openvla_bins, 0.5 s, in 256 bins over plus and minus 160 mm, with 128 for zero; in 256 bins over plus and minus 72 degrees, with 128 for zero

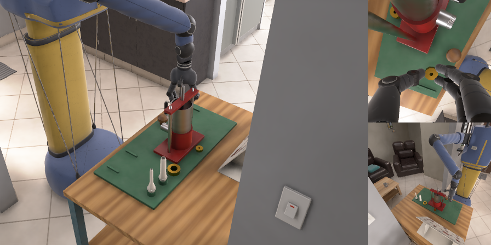R -6 -89 1768, -3 78 62, -96 -19 20, 20, tips 0 -21 175, 15 22 177, -15 22 177. Base. Camera 2030, 5 -78 -63

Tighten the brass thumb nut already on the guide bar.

134 45 61 131 70 81 9 128 126 129 128 129 128 128 129 128 128 128 128
